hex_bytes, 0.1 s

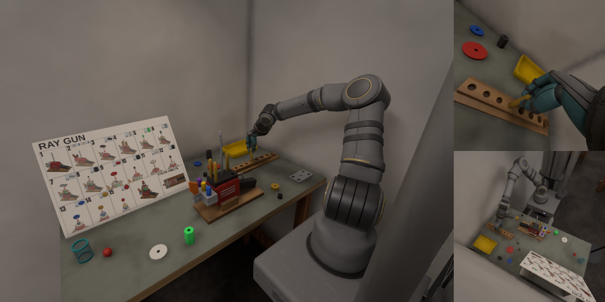R 100 421 850, 0 100 0, -37 0 93, 4, tips 13 31 104, 20 49 105, 5 47 105. Base. Camera 507, -1 45 89, 100 3 0

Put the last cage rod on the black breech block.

8007FF7A2800800800FFF800800800800800800800800800800800800
